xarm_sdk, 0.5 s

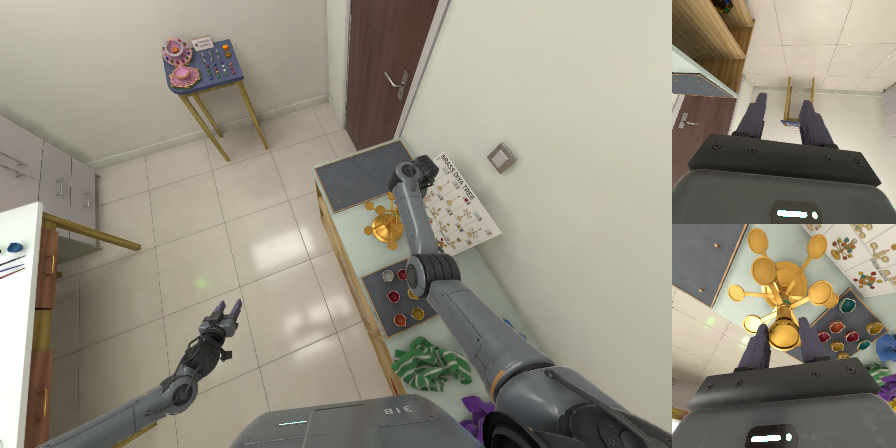R 583 -306 301, 0 0 -100, -43 -90 0, 41. L 273 361 240, 67 0 -74, 0 100 0, 47. Base. Head -6 69. Camera 216 -6 1078, 36 -4 -93, -10 -99 0
right.set_servo_cartesian([583.1, -306.0, 301.0, -179.8, -0.1, -25.6])
right.set_gripper_position(370)
left.set_servo_cartesian([272.6, 360.6, 239.8, -179.9, 42.2, 180.0])
left.set_gripper_position(428)
base.move(0.0, 0.0, 0.0)
head.move(-5.8, 68.7)

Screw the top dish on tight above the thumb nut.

right.set_servo_cartesian([583.3, -304.8, 299.0, -180.1, 0.3, -36.1])
right.set_gripper_position(498)
left.set_servo_cartesian([272.7, 360.8, 239.9, -179.9, 42.2, 180.0])
base.move(0.1, 0.2, 0.0)
head.move(-5.6, 68.7)
